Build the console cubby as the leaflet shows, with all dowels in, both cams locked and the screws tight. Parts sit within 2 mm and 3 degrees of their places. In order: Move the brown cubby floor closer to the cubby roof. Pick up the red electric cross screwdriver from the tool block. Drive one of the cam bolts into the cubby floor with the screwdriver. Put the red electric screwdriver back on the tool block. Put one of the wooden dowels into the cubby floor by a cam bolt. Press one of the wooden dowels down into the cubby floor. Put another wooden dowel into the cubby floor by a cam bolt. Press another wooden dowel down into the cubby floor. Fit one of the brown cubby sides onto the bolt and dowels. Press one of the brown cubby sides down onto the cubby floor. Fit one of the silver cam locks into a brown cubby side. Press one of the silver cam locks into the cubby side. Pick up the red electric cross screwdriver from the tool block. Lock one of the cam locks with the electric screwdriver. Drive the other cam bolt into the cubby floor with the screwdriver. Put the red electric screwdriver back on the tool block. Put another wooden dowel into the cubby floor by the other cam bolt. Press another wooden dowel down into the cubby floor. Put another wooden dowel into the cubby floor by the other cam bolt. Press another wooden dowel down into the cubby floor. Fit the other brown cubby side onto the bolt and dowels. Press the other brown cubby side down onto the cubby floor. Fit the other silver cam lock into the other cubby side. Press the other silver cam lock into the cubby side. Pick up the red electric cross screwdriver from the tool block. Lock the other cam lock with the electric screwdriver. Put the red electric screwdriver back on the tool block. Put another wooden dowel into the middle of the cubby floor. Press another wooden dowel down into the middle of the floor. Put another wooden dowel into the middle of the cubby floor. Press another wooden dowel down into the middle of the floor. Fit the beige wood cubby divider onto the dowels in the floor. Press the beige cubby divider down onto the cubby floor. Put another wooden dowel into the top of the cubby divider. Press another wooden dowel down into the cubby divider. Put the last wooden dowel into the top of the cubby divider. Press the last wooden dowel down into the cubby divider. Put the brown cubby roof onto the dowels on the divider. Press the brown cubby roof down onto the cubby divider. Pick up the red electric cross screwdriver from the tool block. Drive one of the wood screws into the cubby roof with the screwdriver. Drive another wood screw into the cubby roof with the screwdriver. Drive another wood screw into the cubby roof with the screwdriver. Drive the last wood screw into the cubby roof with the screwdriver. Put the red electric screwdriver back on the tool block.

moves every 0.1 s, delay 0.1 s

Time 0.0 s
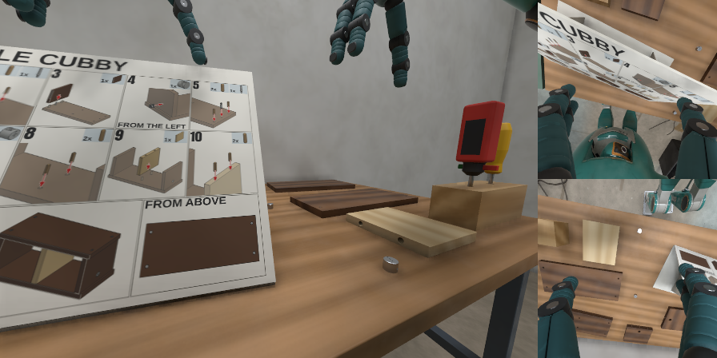C508 R536469315500600501418500443126t500425646i512574647m488574647e602447315 L460466305500600500583500556126t500575645i512426647m488426647e409436258

hold
R500497500 L500497500
R500489499e501489498 L501489499e502494501
R501481499501500500500e503479495 L501480499501500500500e503486500
R501476499e504472492 L500474499e504480499
R500476500500500500500e503470491 L500475499e505480499
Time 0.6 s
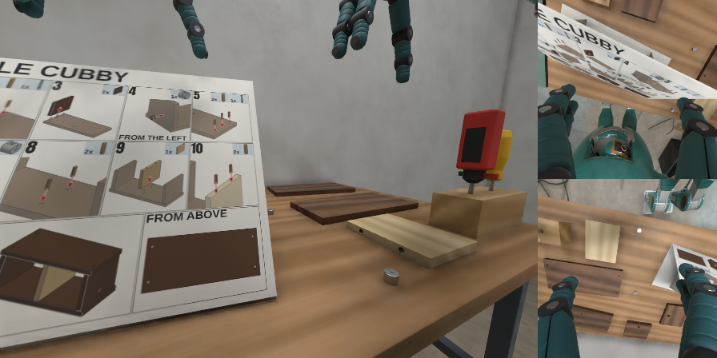C508 R536468314500600502418501443126t500425646i512574647m488574647e602447313 L461465305500600501583499556126t500575645i512426647m488426647e411438258

R499478500e504471491 L500479500e505481498
R499485501e504474492 L499486501e503484498
R500493501499500500500e504482495 L499495502499500500500e501491499
R500500501e502493498
Re500499500 L500502501
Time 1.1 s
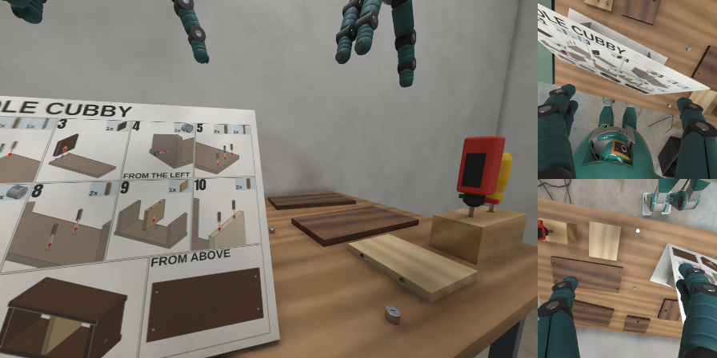C508 R537470313500600501417500444126t500425646i512574647m488574647e605443307 L462467304500600500583500556126t500575645i512426647m488426647e413440255

hold
hold
hold
Le499491495
Le499481490
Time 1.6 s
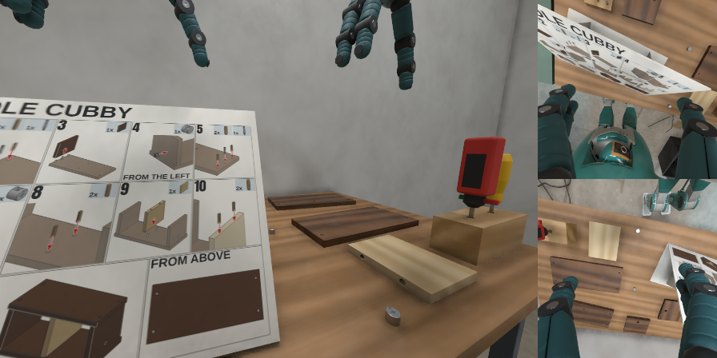C508 R537470313500600500417500444126t500425646i512574647m488574647e605443307 L462468304500600500583500556126t500575645i512426647m488426647e413440256

Le500475486
Le502473485
Le504473485
Le506474485
Le508476486
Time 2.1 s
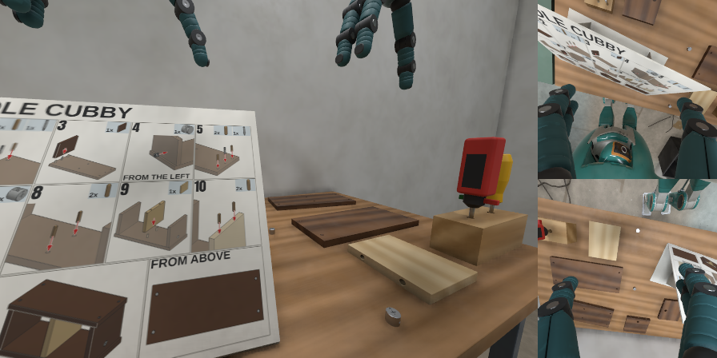C508 R537470313499600501417500444126t500425646i512574647m488574647e605443307 L462468304500600500583500556126t500575645i512426647m488426647e414427249

Le510476486
Le512476486
Le513478487
Le515479488
L501499500e517480488
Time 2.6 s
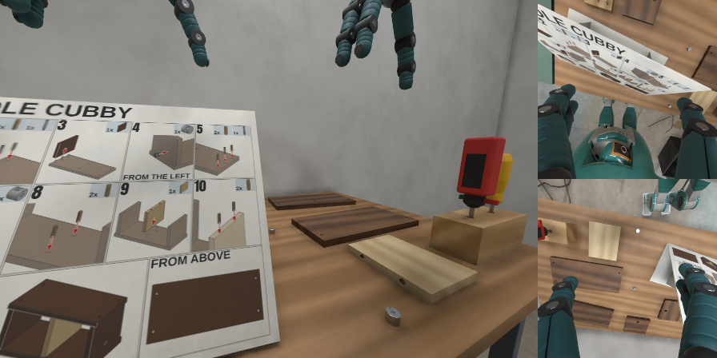C508 R537470313499600500417500444126t500425646i512574647m488574647e605443307 L461468304500600500583500556126t500575645i512426647m488426647e420414242

Le519481489
Le516486491
hold
hold
hold
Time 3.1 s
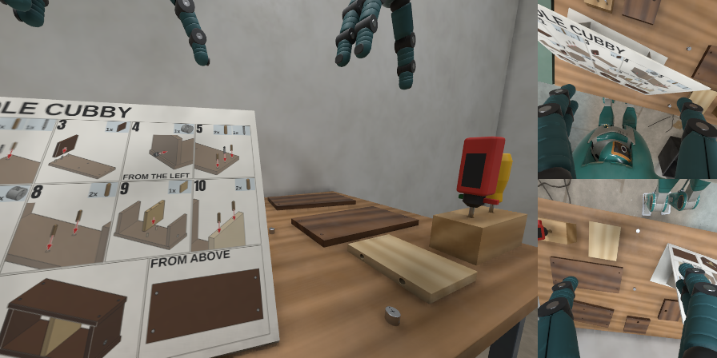C508 R537470313499600500417500444126t500425646i512574647m488574647e605443307 L462468304500600500583500556126t500575645i512426647m488426647e428406237

hold
R500500500t500501500i500499500m500499500 Lt500499500i500501500m500501500
R499501504500503500500t500509500i500491500m500491500 L499499501t500491500i500509500m500509500
R498503508500508500500t500512500i500488500m500488500 L498499503t500488500i500512500m500512500
R497508515499515501500t500511499i500489499m500489499 L498499504500498499500t500489500i500511500m500511500e495505504
R496514520499522502500t500505501i500499500m500499500 L497499505500496499500t500495501i500501500m500501500e493507505
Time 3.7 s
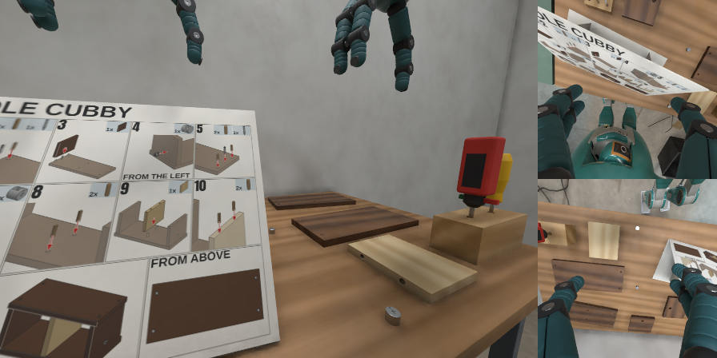C508 R536471316499600500413500451110t500435646i512563647m488563647e605442307 L461467305500600500583500556111t500565646i512437647m488437647e428406237

R494521521498527502500t500513503i500490502m500490502 L496499507500493499500t500487503i500510502m500510502e494507505
R492526518498529502500t500499500i500497500m500497500 L495499507501490499500t500501500i500503500m500503500e494508506
R491530514498530502500t500498498i500498499m500498499 L494498508501488499500t500502498e493510507
R491531510498531502500t500498498i500501499m500501499 L493498510500487499500t500502498i500499499m500499499e494511509
R491532507497531502500t500517501i500487501m500487501 L493498511500487499500t500483501i500513501m500513501e495510509
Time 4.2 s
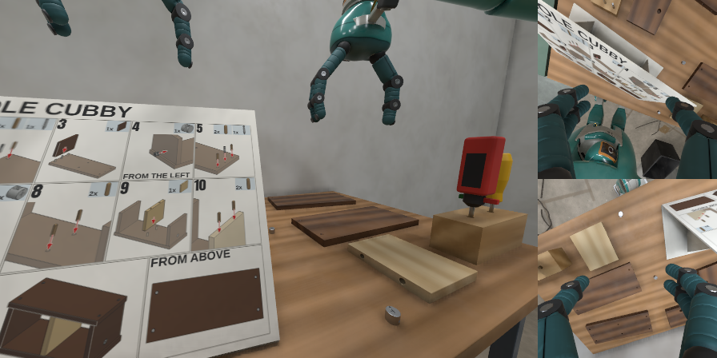C508 R532484325495600498400495502100t500440646i512557647m488557647e605450311 L458466309502600501571498570101t500561646i512442647m488442647e424410241

R490534505497530502500t500501500i500501500m500501500 L493499511500487499500t500499499i500500499m500500499e496510508
R490534502496530502500t500496499 L494499509500488499500t500504499e499507506
R491533500496530502500 L494499508500489499500i500493499m500493499
R492531499496528501500 L496499506501492499500
R492527499497524501500e500507502 L497500505501494499500
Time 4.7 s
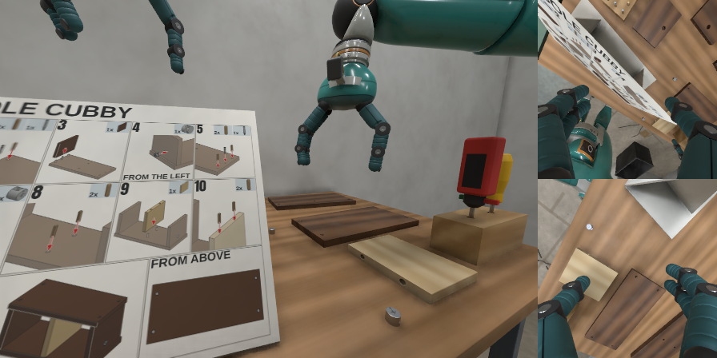C508 R527503327489599495418494556099t500441646i512558647m488558647e605458313 L455466314504600501554497584100t500559646i512442647m488442647e423415244

R494518499498517501500e499513504 L497499503500496500500
R496512499498510501500e499515504 L498500502500497500500
R498506499499505500500
hold
L500499500
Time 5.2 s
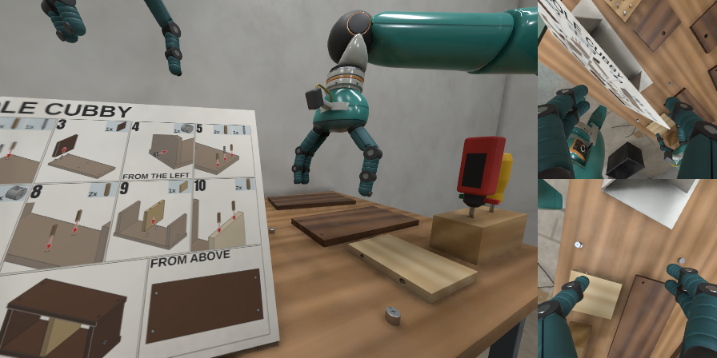C508 R525510327487599494433496574100t500441645i512558647m488558647e605462315 L454466315505600502549496587101t500560646i512442647m488442647e423415245

hold
hold
B501498499
B503493497
B506488494
B509484491
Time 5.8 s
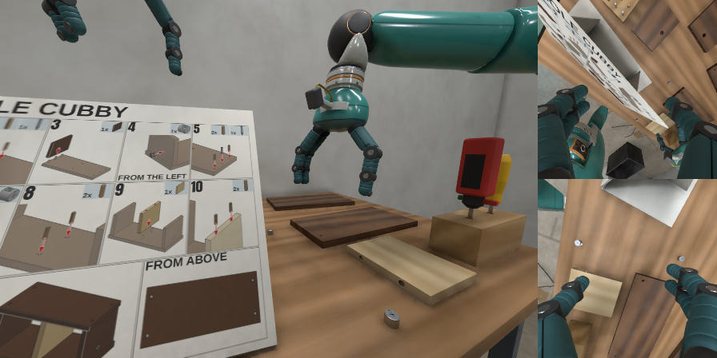C508 R525510327487599494433496574100t500440645i512558647m488558647e605462315 L454466315505600503549495587101t500560646i512442647m488442647e423415244

B511480489
B513476488
B514472487
B515469485
B517467483
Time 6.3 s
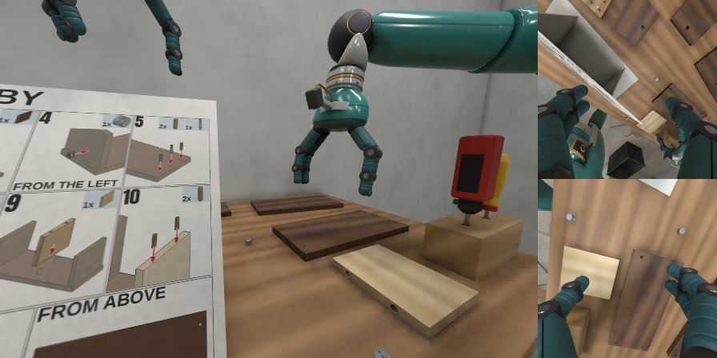C508 R525510327487599494433496574100t500440645i512558647m488558647e604462314 L454466315505600502549496587101t500560646i512442647m488442647e422415243

B518465482
B518463481
B518463481
B519463481
B519464482
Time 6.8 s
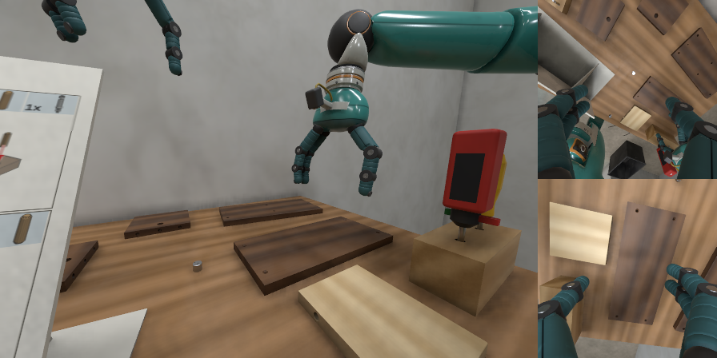C508 R525510327487599494433496574100t500440645i512558647m488558647e603462313 L454466315505600502549496587101t500560646i512442647m488442647e421415242

B518465482
B517466483
B516469484
B514472486
B512476488
